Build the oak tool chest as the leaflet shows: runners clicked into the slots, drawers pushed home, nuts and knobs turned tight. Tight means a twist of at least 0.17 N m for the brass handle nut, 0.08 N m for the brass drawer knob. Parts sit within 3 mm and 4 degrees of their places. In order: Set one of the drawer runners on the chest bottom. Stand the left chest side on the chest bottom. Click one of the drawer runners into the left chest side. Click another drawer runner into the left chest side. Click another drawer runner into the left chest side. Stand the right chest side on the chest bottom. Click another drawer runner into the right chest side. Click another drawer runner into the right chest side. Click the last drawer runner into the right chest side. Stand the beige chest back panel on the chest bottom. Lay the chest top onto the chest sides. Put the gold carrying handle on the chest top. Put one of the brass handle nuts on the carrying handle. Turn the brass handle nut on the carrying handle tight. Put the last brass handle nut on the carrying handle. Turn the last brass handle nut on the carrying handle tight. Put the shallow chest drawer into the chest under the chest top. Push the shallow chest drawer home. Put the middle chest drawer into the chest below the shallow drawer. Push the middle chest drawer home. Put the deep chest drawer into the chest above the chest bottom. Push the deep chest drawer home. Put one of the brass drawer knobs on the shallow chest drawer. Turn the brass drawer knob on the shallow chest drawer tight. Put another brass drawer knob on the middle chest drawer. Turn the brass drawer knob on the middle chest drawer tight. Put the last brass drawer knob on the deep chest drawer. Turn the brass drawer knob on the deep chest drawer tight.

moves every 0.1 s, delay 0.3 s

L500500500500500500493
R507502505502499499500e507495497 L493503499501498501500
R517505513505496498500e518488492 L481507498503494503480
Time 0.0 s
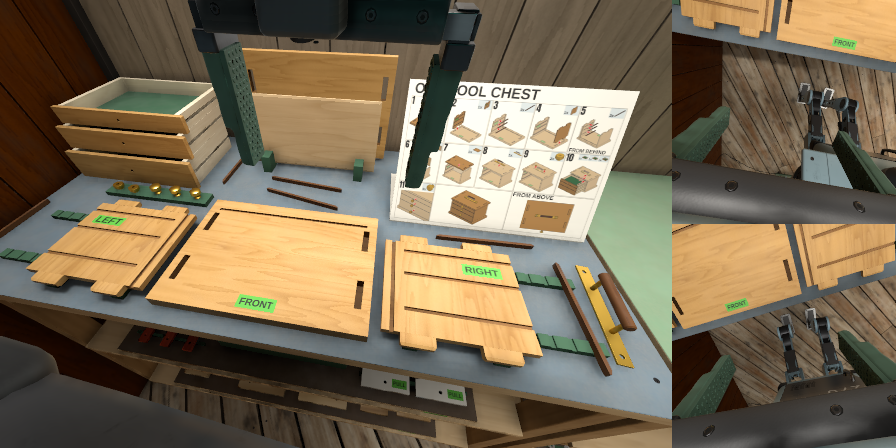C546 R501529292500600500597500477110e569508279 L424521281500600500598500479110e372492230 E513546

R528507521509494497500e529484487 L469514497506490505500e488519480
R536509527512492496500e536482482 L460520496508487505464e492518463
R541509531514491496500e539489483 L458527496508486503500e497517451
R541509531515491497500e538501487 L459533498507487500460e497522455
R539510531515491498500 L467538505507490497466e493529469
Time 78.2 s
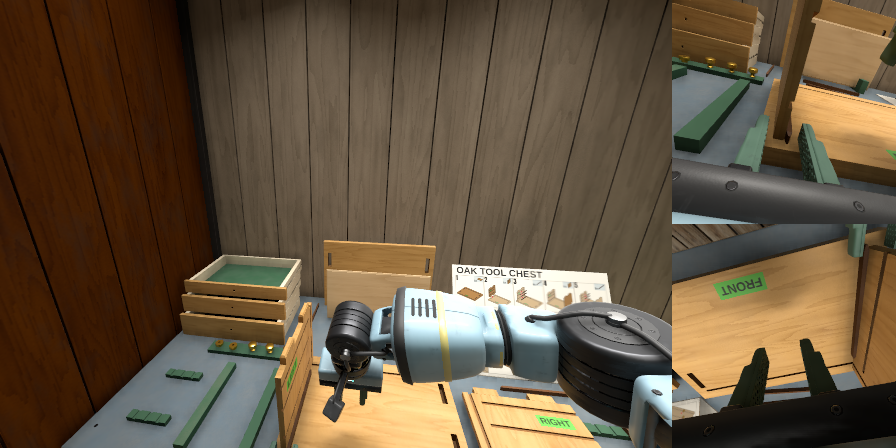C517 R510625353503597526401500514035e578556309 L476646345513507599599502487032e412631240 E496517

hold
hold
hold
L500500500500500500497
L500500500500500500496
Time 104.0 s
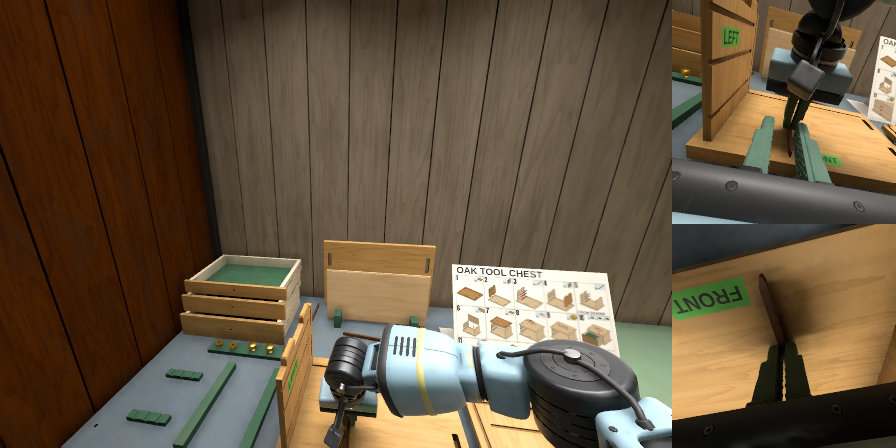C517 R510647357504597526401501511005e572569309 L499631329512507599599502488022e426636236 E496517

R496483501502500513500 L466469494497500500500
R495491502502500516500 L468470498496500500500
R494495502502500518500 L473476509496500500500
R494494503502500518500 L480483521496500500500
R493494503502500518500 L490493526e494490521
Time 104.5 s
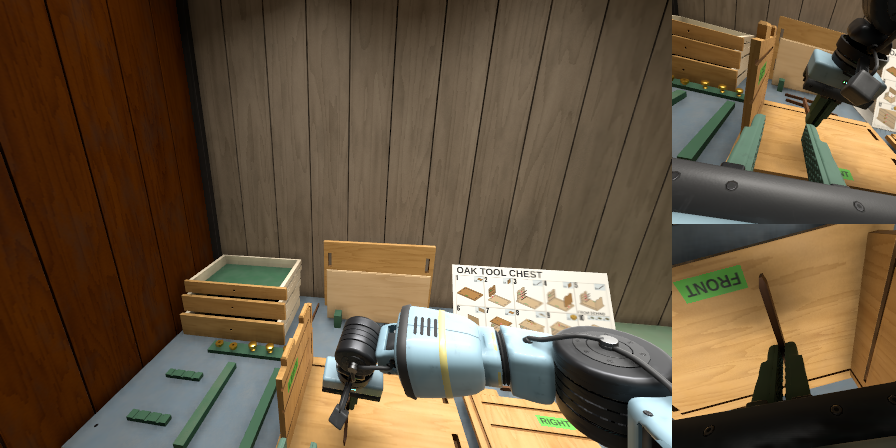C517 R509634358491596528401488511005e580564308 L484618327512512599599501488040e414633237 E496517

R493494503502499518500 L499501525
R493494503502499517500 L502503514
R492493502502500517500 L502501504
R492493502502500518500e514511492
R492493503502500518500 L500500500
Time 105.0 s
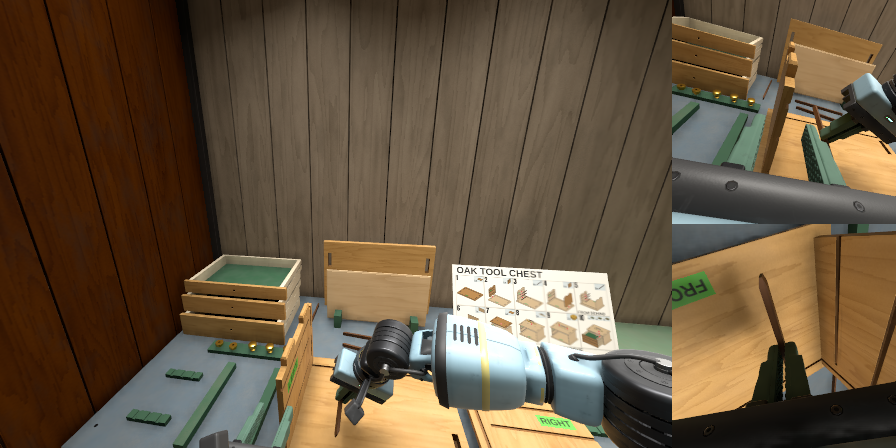C517 R505631359460586531411456510005e592570304 L476611337512517598599500488040e408628245 E496517

R492492503502499518500
R492493502502499518500
R493492502502500517500
R493491501502500517500
R493491500502500518500
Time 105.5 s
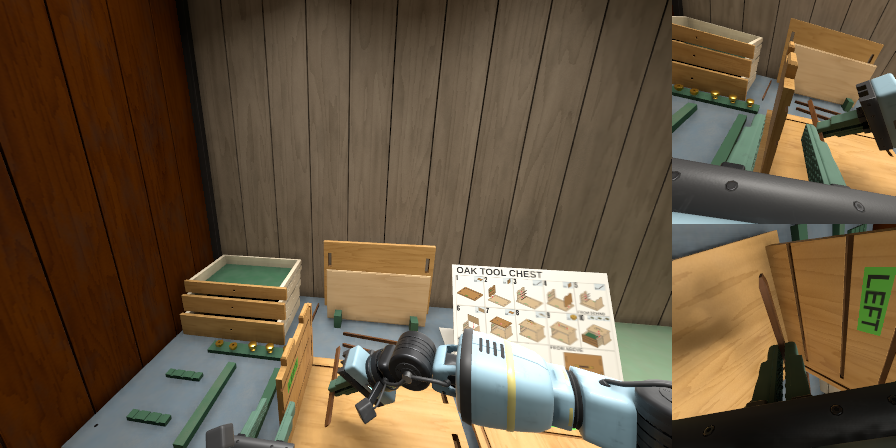C517 R500627360434568533430429508005e599577300 L476611338512517598599500488040e408628246 E496517

R493491500501500518500
R494490499501500518500
R495489498502500518500
R497490497503500517500
R497490496503500517500
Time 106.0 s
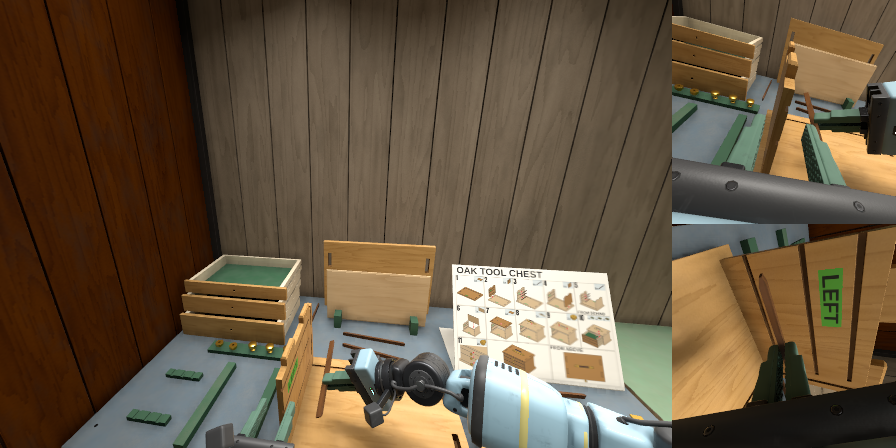C517 R496623361416542535457410506005e602588295 L476611338512517598599500488040e408628246 E496517

R496492497503501517500
R493496498502502515500
R485502500502502509500
R480507502
R485506502
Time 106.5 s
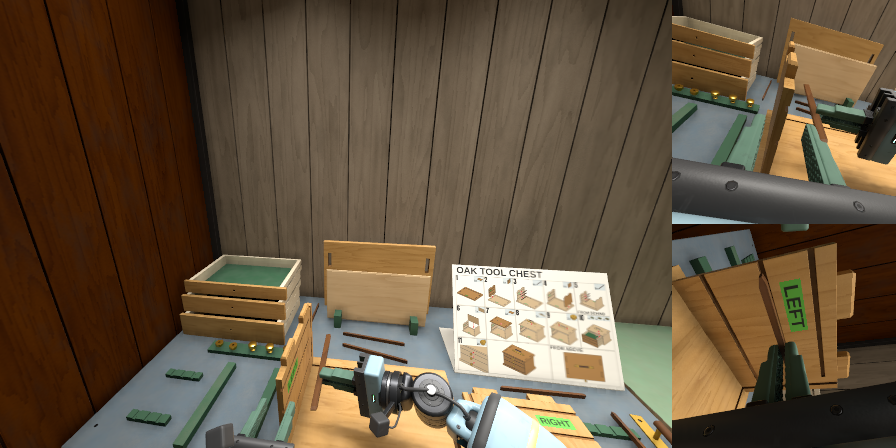C517 R494617359407511536489401502005e598608284 L476611338512517598599500488040e408628246 E496517

R495502501500500500500
R500500500
hold
L499501501
R497501500 L498504507499500499500
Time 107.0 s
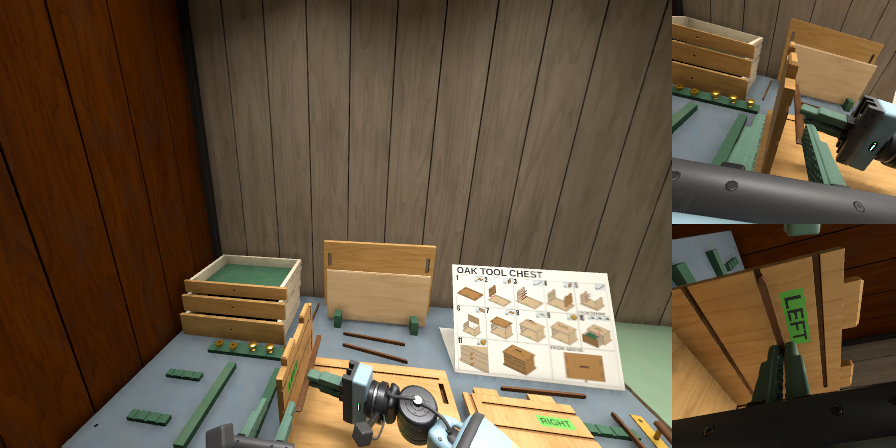C517 R487619360408503538497400500005e589615281 L476611338512517598599500488040e408628246 E496517

R496502500 L498506514498501499492
R495503500499500500500 L499507520
R495504501 L499507523499500499489
R495503501 L501506520
R495502500 L502503514
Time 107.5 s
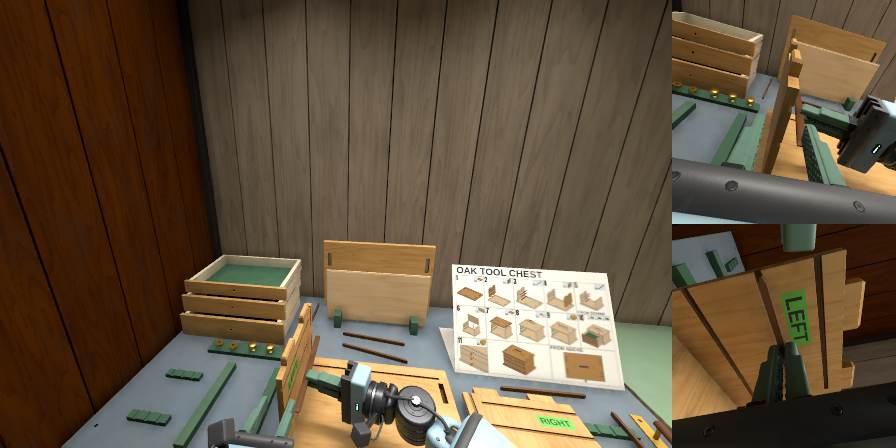C517 R486619360407503538497400500005e588616281 L475613341513518597599499487036e408627247 E496517

R497501500 L501501507
L500500502
R500500500
hold
L500500500500500500475
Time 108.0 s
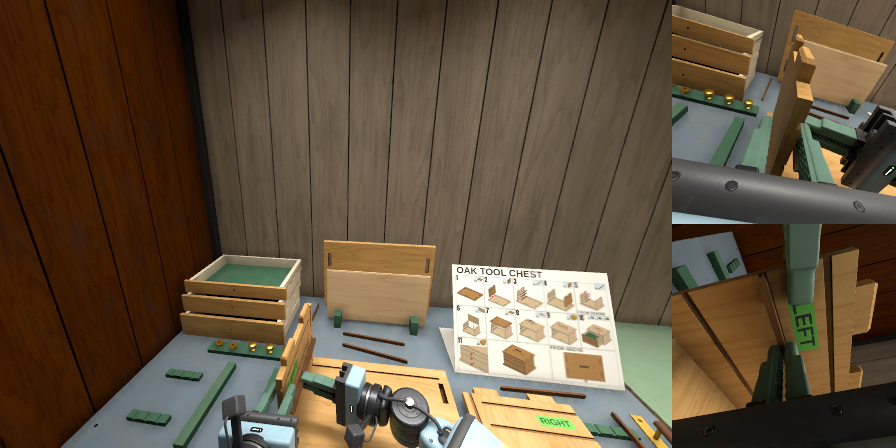C517 R484621360408503538497400501005e586616281 L476615350513519597599498487025e411626251 E496517

hold
hold
hold
hold
hold
R499500500
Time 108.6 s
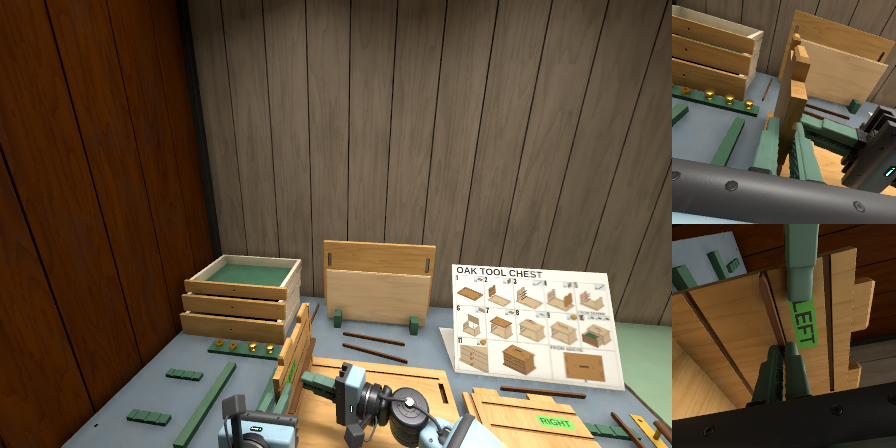C517 R484621360408503538497400501005e586616282 L475615350512519597599498488012e411626251 E496517

R497500499
R495500498
R495500499
R495500501
R495500501
R495500501
R497500501
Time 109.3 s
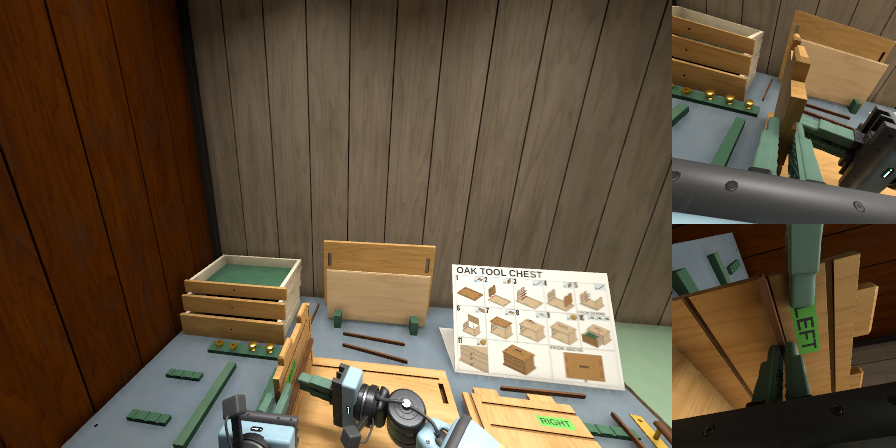C517 R482621359407503538497400501005e585616282 L475615350512519597599499488012e411626251 E496517

R498500501
R499500501
R499500503
R500500504
R500500504
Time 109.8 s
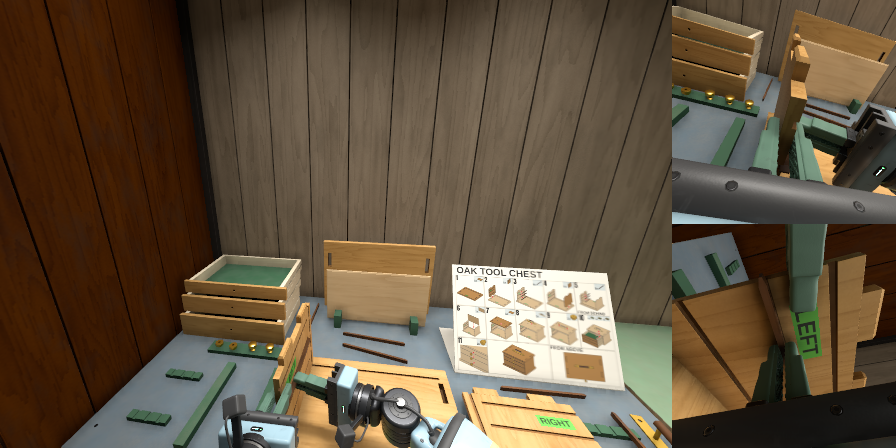C517 R480621360407503538497400501005e583616282 L475615350512519597599498488012e411626251 E496517

R499500503
R498500502
R496500501
R495500501 L502500499
R494500501 L504500499
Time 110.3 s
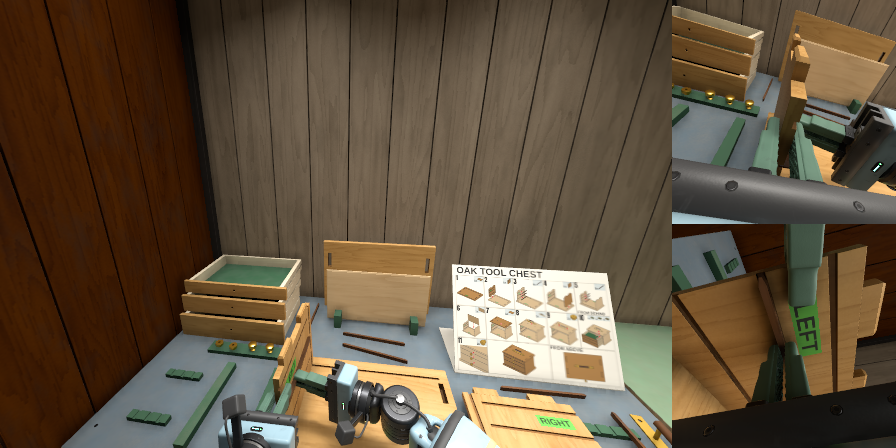C517 R480621361407503538497400501005e582616283 L475615350512519597599498488012e411626251 E496517

R493500502
R500500500 L500500500500500500500
R500500500
hold
hold
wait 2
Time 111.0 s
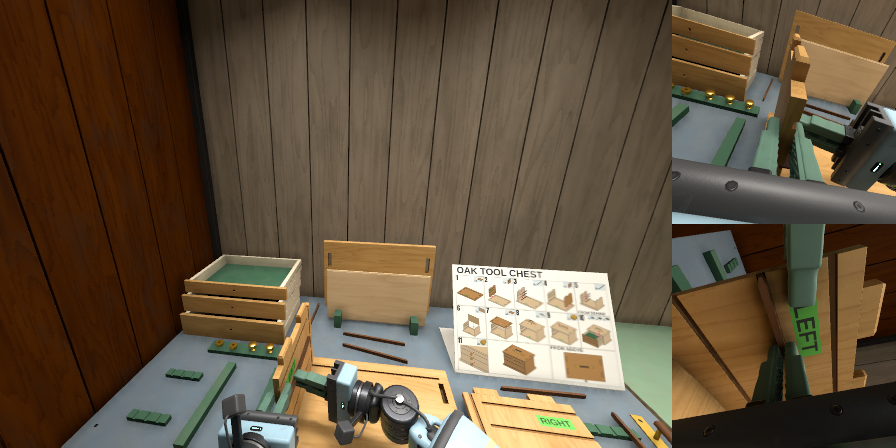C517 R480621361408503538497400501005e582616283 L475615350512519597599498488012e411626251 E496517

R501500500500500500515 L500500499500501500500
R502500500
R502500500 L501500499
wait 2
L500500499
hold
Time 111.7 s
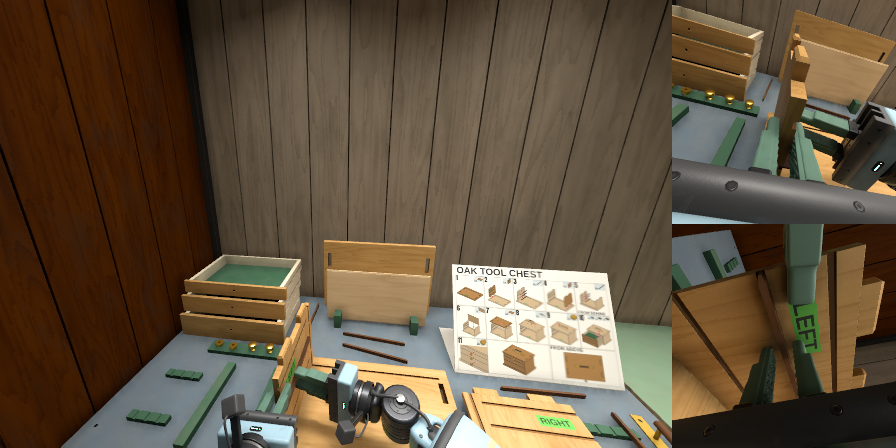C517 R480621361408503538497400501020e582616283 L475615350512519597599498488012e411626251 E496517

hold
E492503
E468509
E435519
E404528
E386534
E384535
E401530
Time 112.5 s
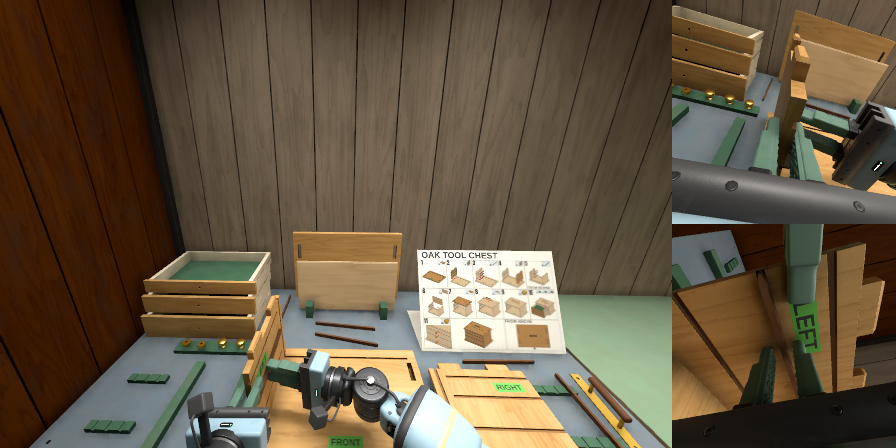C520 R459620356403503522497400501020e572614295 L456614344496519598600498504012e408625236 E487520

E433520
hold
hold
hold
hold
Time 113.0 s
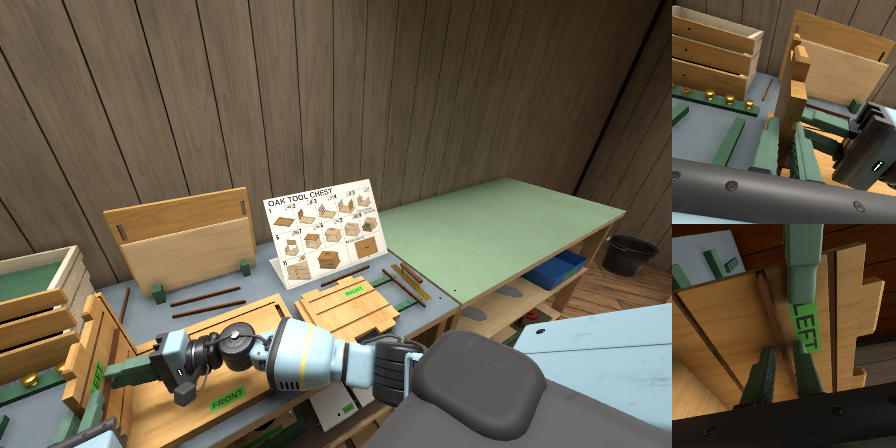C529 R400616317405503470497400499020e529611321 L403610305448519583584498553012e417622187 E456529

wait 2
R512500506
R524500514500499500503
R533501523500497499500
R536502530500496497500
R538504533502495496500
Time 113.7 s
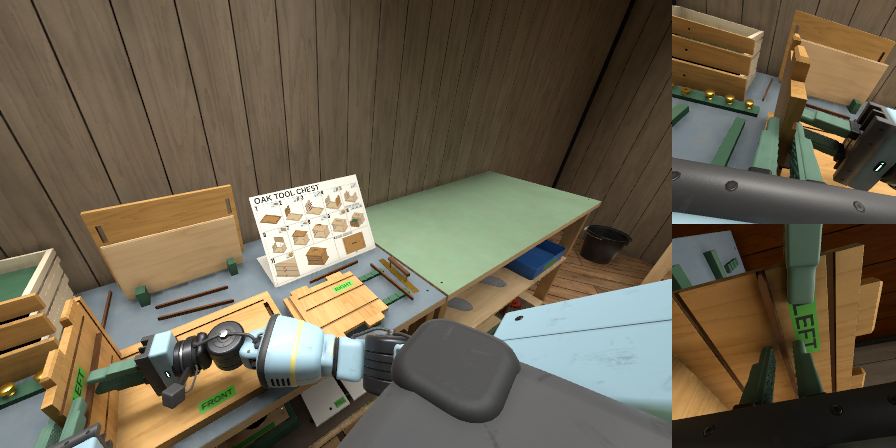C529 R400616315405503468497400499020e528611323 L401610303445519582583498556012e418621185 E455529

R539504533503494497503
R540505532505495497500
R541505532507496496500
R541505530509496495500
R542506530510496494504
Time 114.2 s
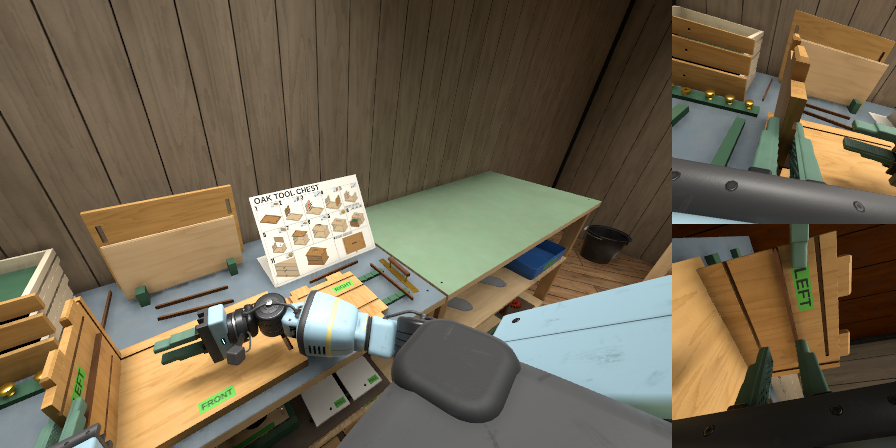C529 R419617331408509461492400496026e543608330 L401610302445519582583498556012e418621185 E455529

R541507530511497493500
R542508531511498493500
R543508530512498492500
R543508529513499491503
R542507530513499490500
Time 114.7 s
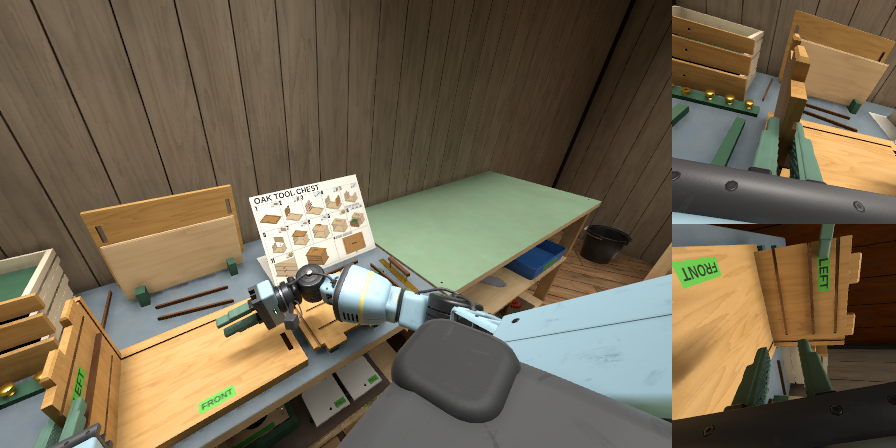C529 R442621348413525458483404479030e558599337 L401610302445519582583498556012e418621185 E455529

R543508530513500490500
R544508530513501489500
R544508529513501489500
R544506530513501488500
R545506530513502487500
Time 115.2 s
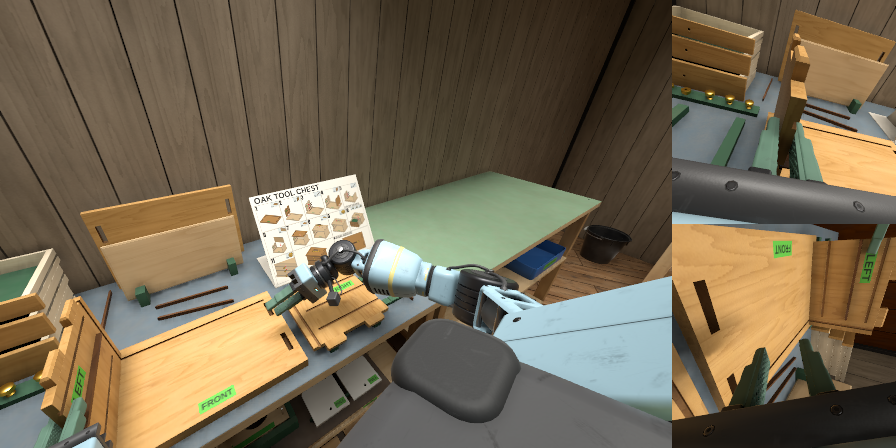C529 R465625366420548465468416456033e572588341 L401610302445519582583498556012e418621185 E455529

R546504530512503487500
R547503528511504487500
R547501527511504487500
R548500526511504487500
R549499525510505486500
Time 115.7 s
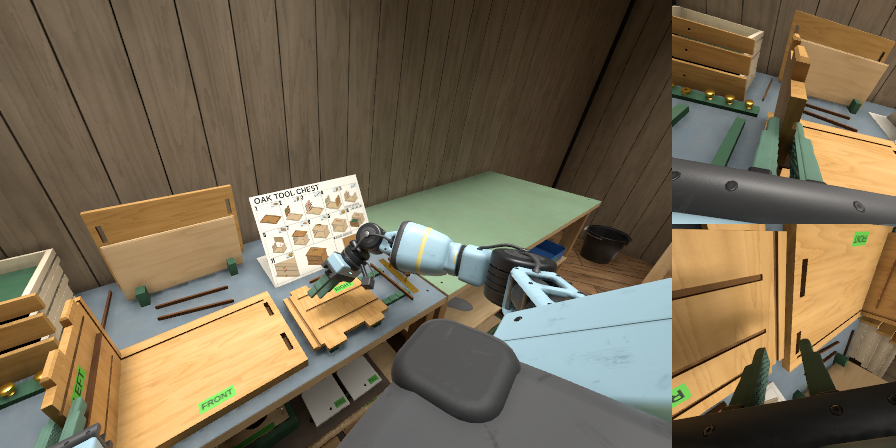C529 R490628382433572482450438440033e584577341 L401610302445519582583498556012e418621185 E455529

R550498523509505486500
R551496521508506486500
R552496519507506486500
R552494516507507485500
R552494514506507485500
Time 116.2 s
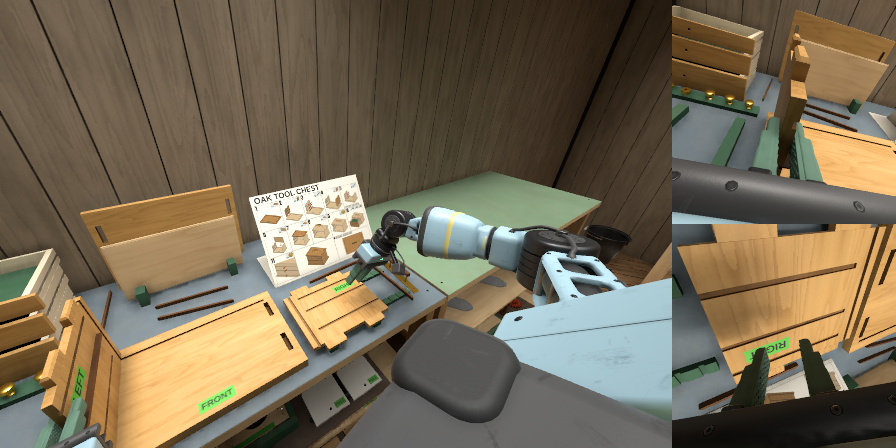C529 R517628396452588503432465435033e594566339 L401610302445519582583498556012e418621185 E455529

R549496512505507486500
R543501510504507488500
R525511508503504493500
R507518507501501497500
R499514503
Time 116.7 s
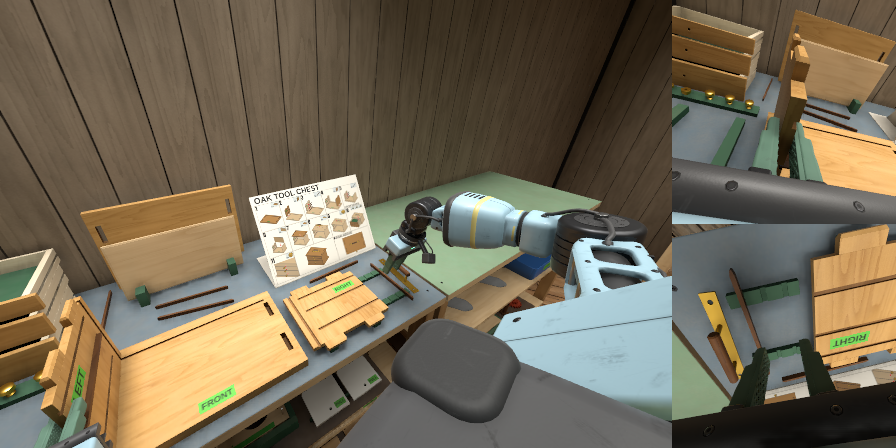C529 R545625405478596518419493442033e602557335 L401610303445519582583498556012e418621185 E455529

R500505501
hold
hold
R498512503500501500489
R497525506500501500483
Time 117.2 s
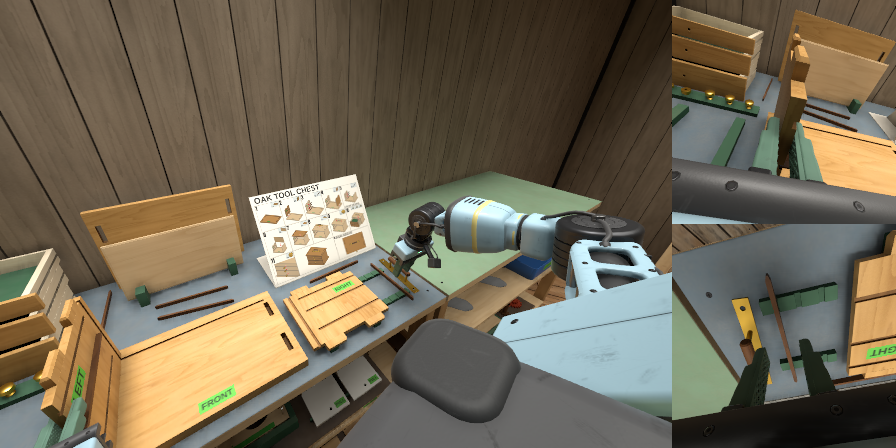C529 R551631408486597521417500445033e601558335 L401610302445519582583498556012e418621185 E455529

R497531507
R498528506
R498525504
R498521503
R498513501
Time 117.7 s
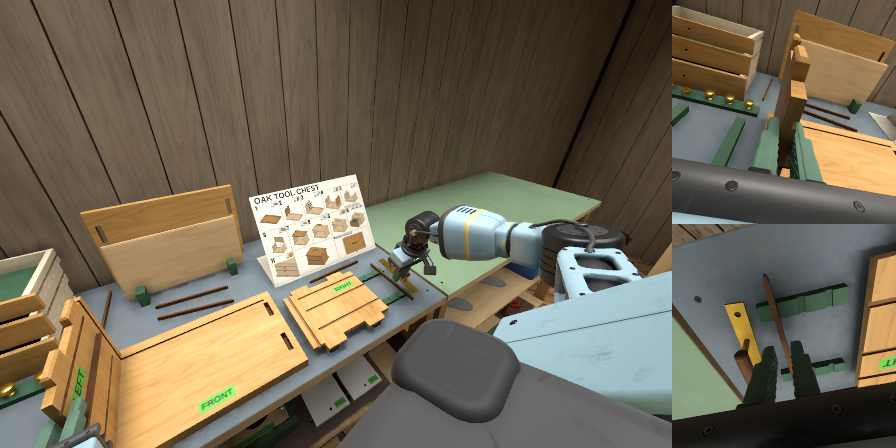C529 R550640410486597521416500446016e598564337 L401610302445519582583498556012e418621185 E455529

hold
hold
R501499500
hold
R500502500
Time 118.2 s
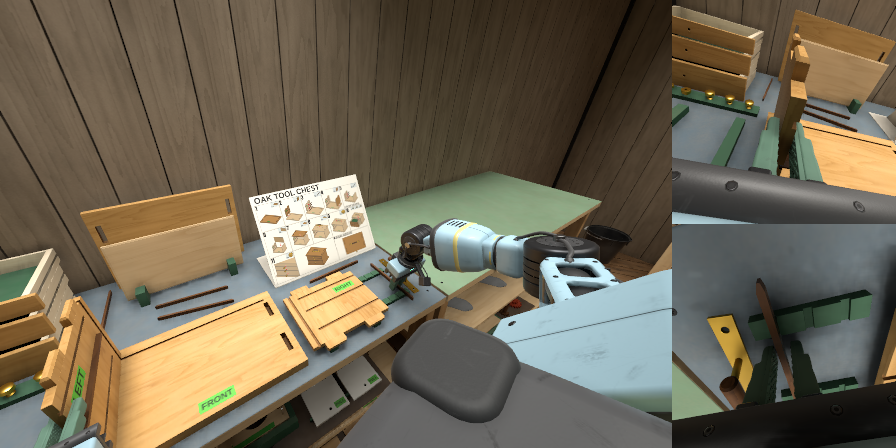C529 R549649412486597522416500445016e594569338 L401610302445519582583498556012e418621185 E455529

R500504500
R500505500
R500500500 L500500500500500500500
hold
hold
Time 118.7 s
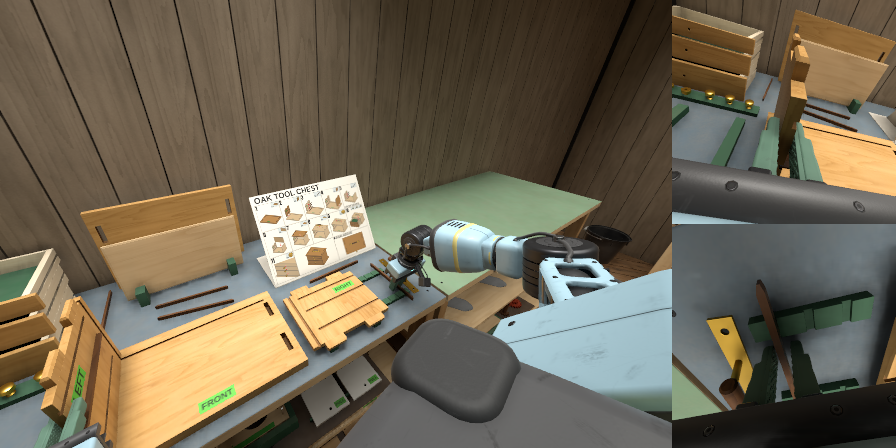C529 R549649412486597522416500446016e594569338 L401610303445519582583498556012e418621185 E455529

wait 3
R501496501
R501492501
R500491500
R500492500500500501500
R500495500
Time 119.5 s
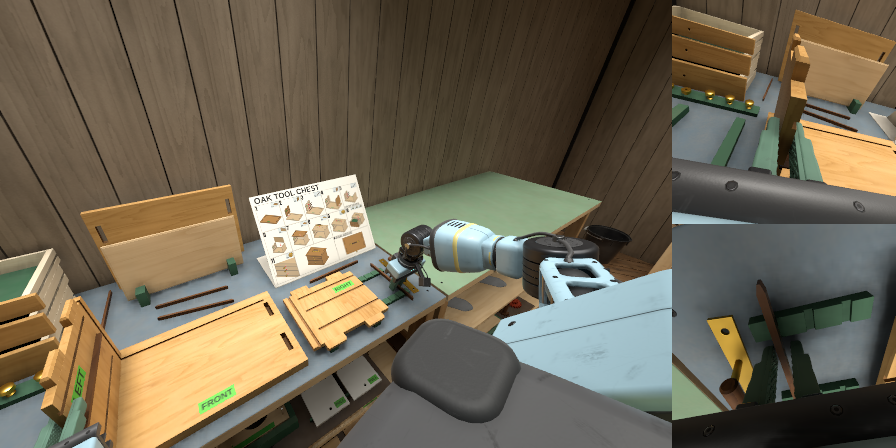C529 R549649412486597522416500446016e594569338 L401610303445519582583498556012e418621185 E455529

hold
hold
hold
R501500500500500500484
hold
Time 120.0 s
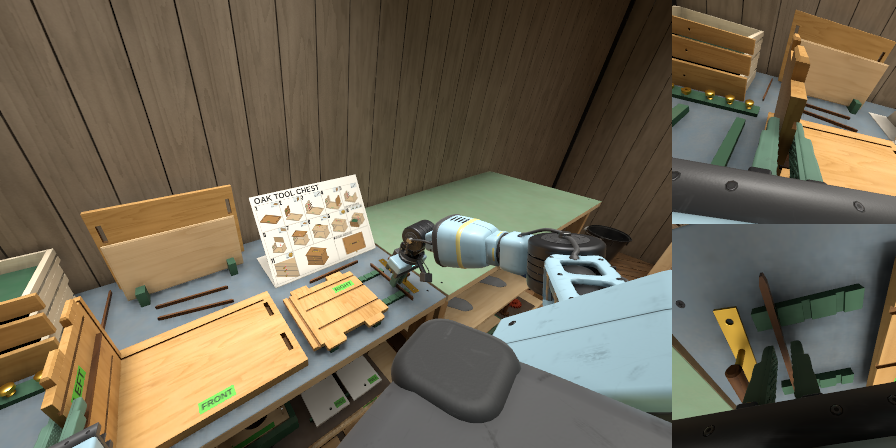C529 R549645412485596522416499446016e595567338 L401610303445519582583498556012e418621185 E455529

R500500500
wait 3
E508501
E531504
E564509
E596514
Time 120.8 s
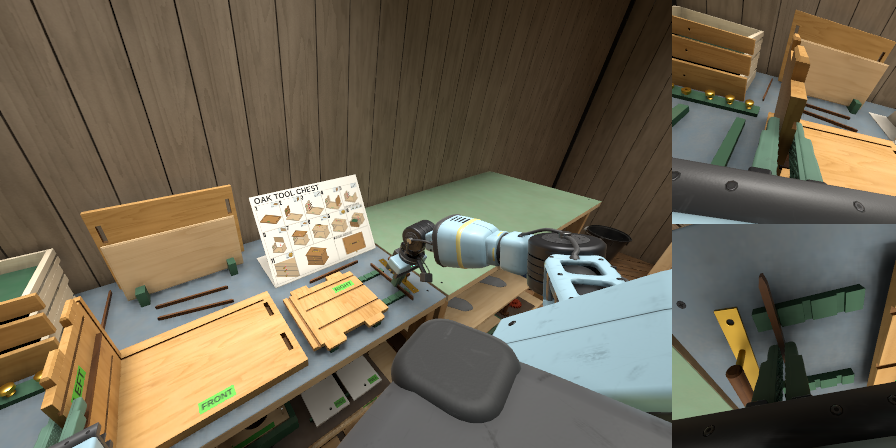C529 R550645412485597522416499446005e595567338 L401610303445519582583498556012e418621185 E455529

E619517
E626518
E617517
E592513
E556508
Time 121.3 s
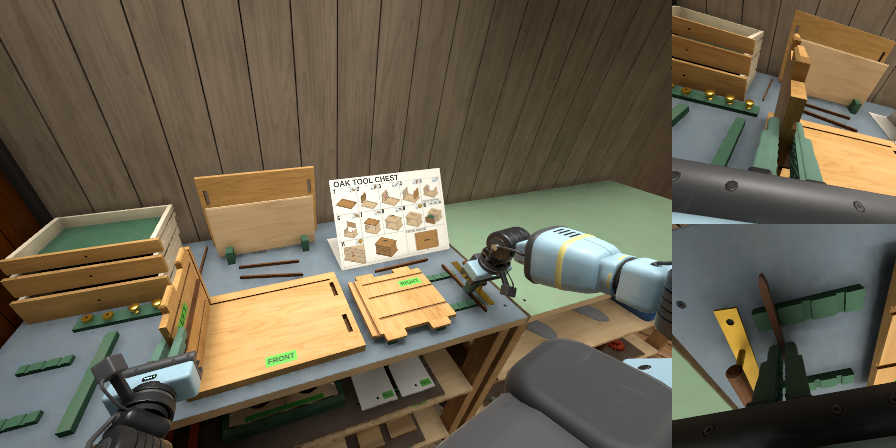C532 R611644385494596525402499478005e628566299 L433609334477519595597498524012e408620218 E475532

hold
hold
hold
hold
hold
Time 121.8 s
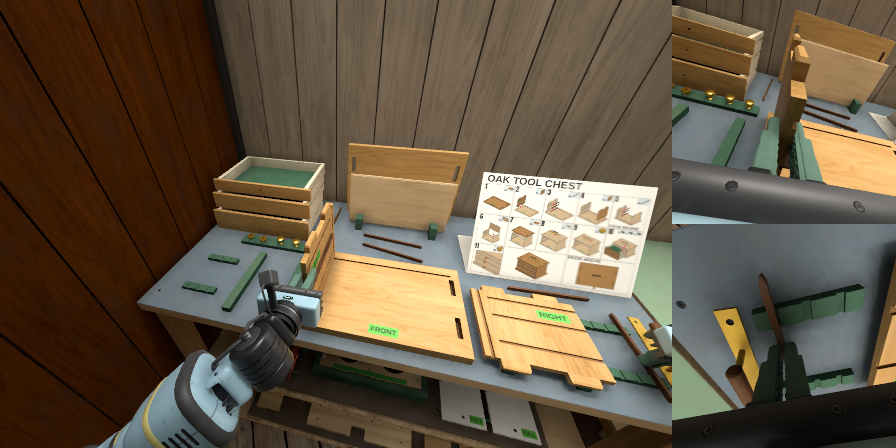C536 R669643321506597526403499524005e646565237 L487607354522519596598498478012e413619261 E502536

hold
R500487500
R499474500
R495471502501499504500
R490478504501499509500
R480487508502498514500
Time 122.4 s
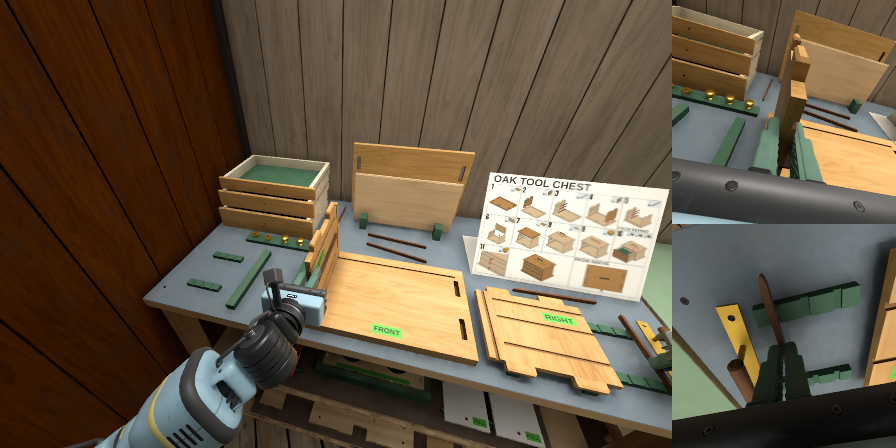C536 R670639320506596526403500525005e647564235 L489607354523519595597499477012e414619262 E502536

R469495513503498517500
R459499517504498517500
R452499519504498517500
R448499519503498516500
R447499519502499514500
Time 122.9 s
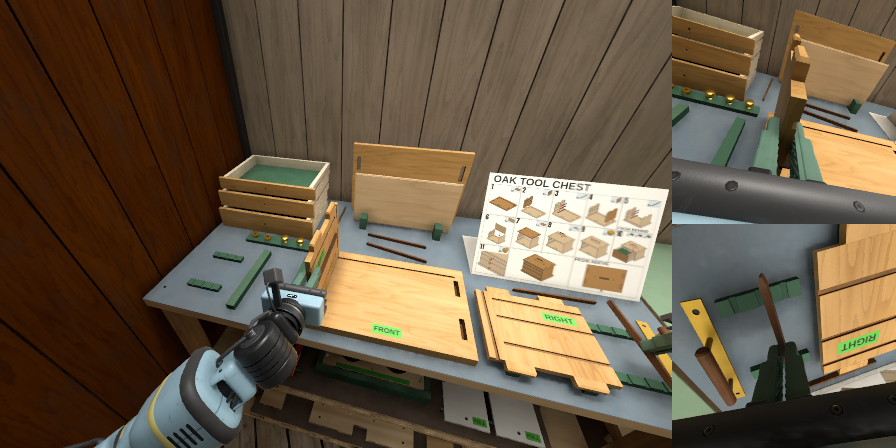C536 R659631324484594529405477522005e647562235 L489607354523519595597498477012e414619262 E502536

R447499518502499512500
R448498518503499512500
R448499517503499511500
R447499516502499511500
R446499515502499510500
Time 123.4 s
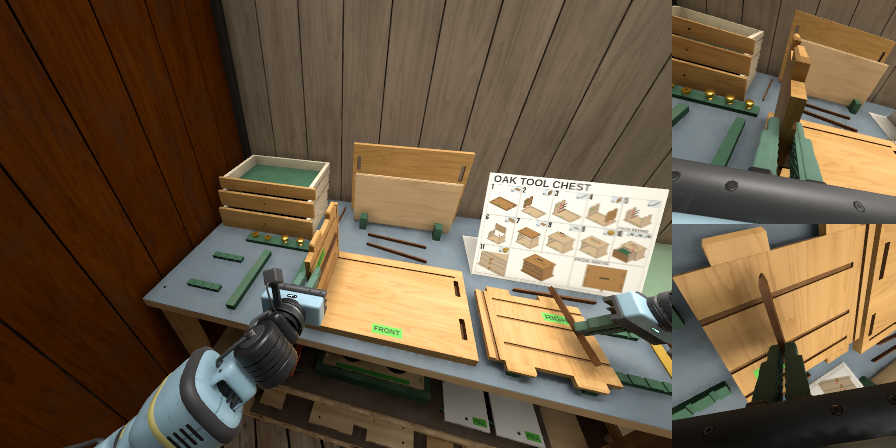C536 R630630334459585533414452517005e645569240 L489607354523519595597498477012e414619262 E502536

R447498514502499510500
R447499513502499510500
R447499512502499510500
R447498512501500509500
R446497511501500509500
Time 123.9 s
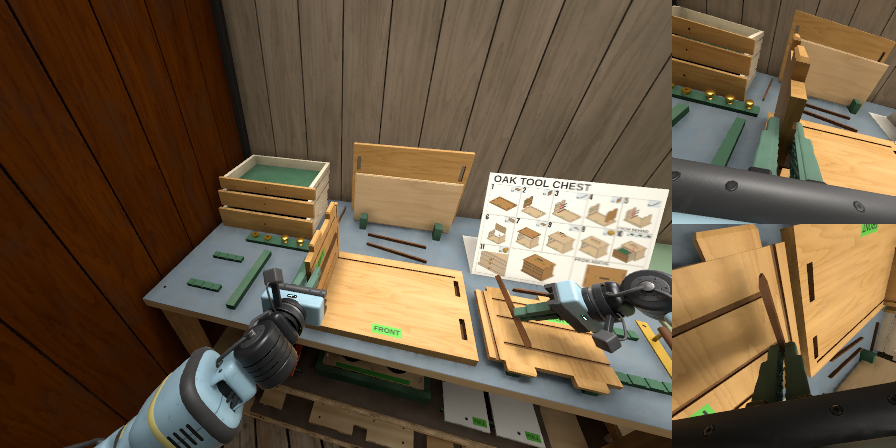C536 R601629342443574535425435514005e640577246 L489607354523519595597498477012e414619262 E502536

R447498510502500509500e487513514
R446498509502499509500
R447498508502500509500
R447498506502500509500
R447497505502500509500
